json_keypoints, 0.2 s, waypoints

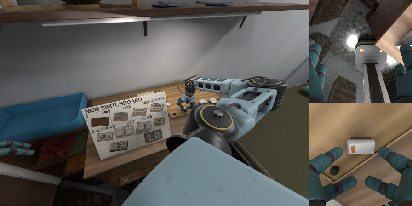R 211 -606 61, 0 0 -100, -96 -27 0, 51, tips 19 -34 131, 19 34 131, -19 14 109, -19 -13 109. L 522 142 271, 0 0 -100, 0 -100 0, 112, tips 19 66 131, 19 -66 131, -19 -66 131, -19 66 131. Base. Head -54 46. Camera 99 -67 628, 40 -57 -72, -81 -58 0
{"right": {"points": [211.3, -606.0, 181.3, 245.2, -596.4, 61.2, 176.8, -615.9, 61.4], "thumb": [18.5, -33.8, 131.2], "index": [18.6, 33.6, 131.1], "middle": [-18.6, 14.0, 108.7], "ring": [-18.6, -13.3, 109.0]}, "left": {"points": [522.4, 141.6, 391.4, 522.2, 75.9, 271.3, 522.1, 207.6, 271.5], "thumb": [18.6, 66.1, 131.0], "index": [18.6, -66.1, 131.0], "middle": [-18.6, -66.1, 131.0], "ring": [-18.6, 66.1, 131.0]}, "base": [0.0, 0.0, 0.000], "head": [-0.949, 0.799]}

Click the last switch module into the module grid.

{"right": {"points": [210.1, -605.7, 165.3, 244.4, -596.3, 45.3, 175.5, -615.8, 45.4], "thumb": [18.5, -33.3, 131.1], "index": [18.6, 33.7, 131.1], "middle": [-18.6, 14.0, 108.6]}, "left": {"points": [522.4, 141.5, 391.4, 522.2, 75.8, 271.3, 522.2, 207.5, 271.5]}, "head": [-0.946, 0.799]}
